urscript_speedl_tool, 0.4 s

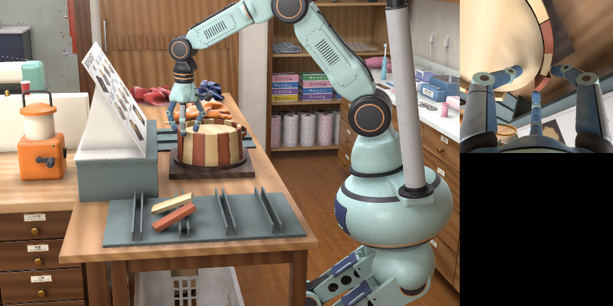R -139 499 1835, -1 100 2, -89 0 -46, 54, tips 0 -34 146, 30 18 146, -31 18 146. Base. Camera 633, 0 30 95, 100 0 0

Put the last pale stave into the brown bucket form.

speedl(in_tool([0.004, 0.003, -0.055, 0.01, 0.01, -0.03]), a=5)
rq_move(155)
set_thumb([0.000, -0.005, 0.001])
set_index([0.001, -0.002, 0.000])
set_middle([0.004, -0.002, 0.000])
set_base([0.000, 0.000, 0.000])
